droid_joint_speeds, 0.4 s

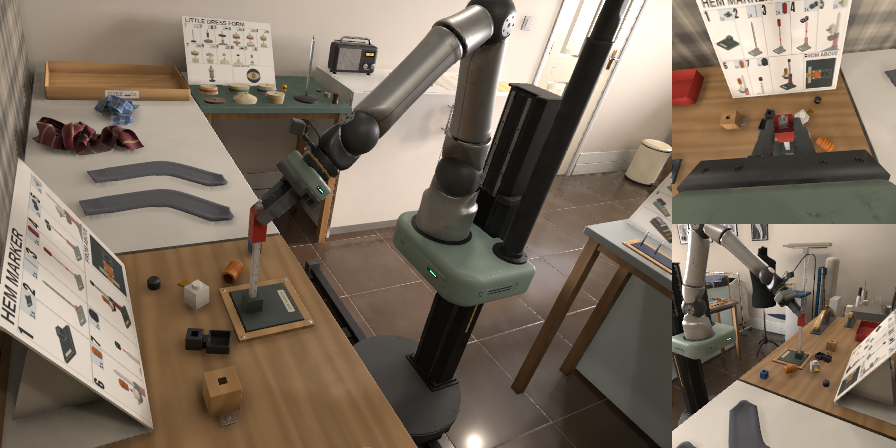R joints -29 11 -13 119 -70 11 82, 596 112 1034, 74 -1 -67, -1 -100 0, 25. Torso joints 467. Camera 860 795 1471, -45 -73 -51, -89 44 16

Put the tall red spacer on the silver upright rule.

[0.19, 0.24, 0.19, 0.14, -2.06, 0.05, 2.10, 1.00, 0.000]
